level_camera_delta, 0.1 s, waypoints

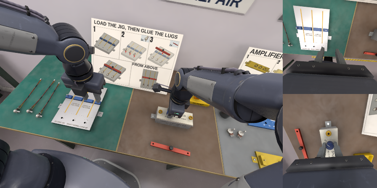R 168 503 250, 1 100 0, 19 0 98, 25. L -146 412 252, 0 100 0, 98 0 -19, 37. Base. Camera 575, 7 83 56, 100 -8 0

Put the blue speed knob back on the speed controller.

R500506500500499500476 L500500500 B500499500
